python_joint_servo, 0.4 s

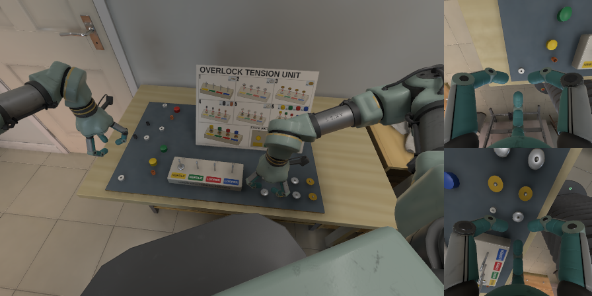R joints 84 55 -117 127 -136 80 93, 354 -262 67, 0 0 -100, -78 62 0, 36, tips 0 -26 133, 23 13 133, -23 13 132. L joints 86 25 -99 67 -118 94 -77, 611 184 140, 0 0 -100, 0 -100 0, 36, tips 0 26 133, 23 -13 133, -22 -13 133. Torso joints 394. Base. Head -18 51. Camera 98 -26 662, 59 -20 -79, -32 -95 0
right.servo_j([1.469, 0.965, -2.036, 2.224, -2.378, 1.399, 1.626])
right.gripper.move(0.036)
right.move_thumb(0.000, -0.026, 0.133)
right.move_index(0.023, 0.013, 0.133)
right.move_middle(-0.023, 0.013, 0.132)
left.servo_j([1.502, 0.439, -1.720, 1.163, -2.054, 1.645, -1.337])
left.gripper.move(0.036)
left.move_thumb(0.000, 0.026, 0.133)
left.move_index(0.023, -0.013, 0.133)
left.move_middle(-0.022, -0.013, 0.133)
torso.move(0.394)
base.move(0.000, 0.000, 0.000)
head.move(-0.321, 0.898)

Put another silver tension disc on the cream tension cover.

right.servo_j([1.449, 0.962, -2.045, 2.213, -2.399, 1.386, 1.641])
right.gripper.move(0.037)
right.move_index(0.022, 0.013, 0.133)
left.servo_j([1.501, 0.437, -1.721, 1.159, -2.054, 1.644, -1.338])
left.move_thumb(0.000, 0.027, 0.133)
left.move_middle(-0.023, -0.013, 0.133)
